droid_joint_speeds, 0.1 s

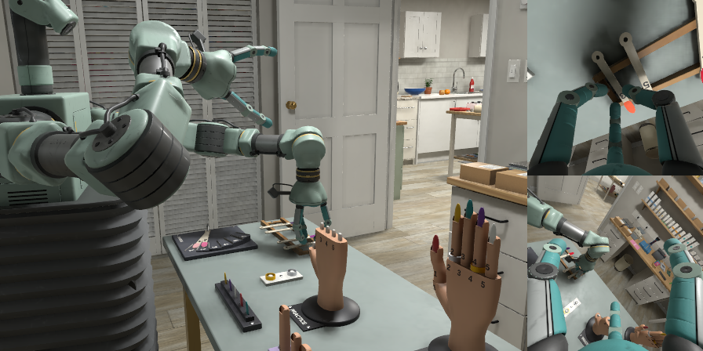R joints 89 58 -47 141 -136 81 -68, 462 -141 1179, 78 56 -29, 61 -78 13, 142, tips 0 -82 147, 71 41 147, -71 41 147. L joints 80 0 -78 46 -142 111 108, 622 7 799, 0 0 -100, -17 99 0, 26, tips 0 21 146, 18 -11 147, -18 -10 146. Torso joints 274. Base. Camera 295 -1040 1201, 20 96 -21, 98 -21 -3

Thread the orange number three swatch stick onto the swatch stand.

[0.00, 0.00, 0.00, 0.00, 0.00, 0.00, 0.00, 0.00, 0.000, 0.000, 0.000, 0.000, 0.000, 0.000, 0.000, 0.000, 0.000, -0.08, 0.01, 0.00, -0.01, -0.01, -0.08, 0.02, 0.81, 0.000, 0.000, 0.000, 0.000, 0.000, 0.000, 0.000, 0.000, 0.000, 0.000, 0.000, 0.000, 0.00]
